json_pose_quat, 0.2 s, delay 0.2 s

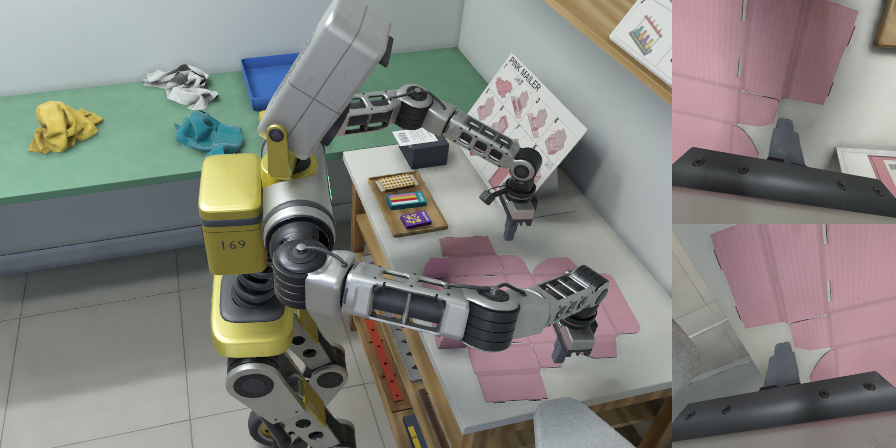R 561 -193 59, -1 2 -100, 2 100 2, 0. L 569 175 59, -1 -2 -100, 2 100 -2, 0. Base. Camera 33 -965 1121, 7 75 -66, 100 -9 0
{"right": {"position": [0.561, -0.193, 0.059], "rotation": [0.003, -0.008, -1.000, -0.009], "gripper": 0.000}, "left": {"position": [0.569, 0.175, 0.059], "rotation": [0.004, -0.011, -1.000, 0.010], "gripper": 0.000}, "base": [0.000, 0.000, 0.000]}

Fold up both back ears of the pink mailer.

{"right": {"position": [0.565, -0.195, 0.050], "rotation": [0.001, -0.009, -1.000, -0.001]}, "left": {"position": [0.572, 0.177, 0.051], "rotation": [0.000, -0.010, -1.000, 0.001]}}
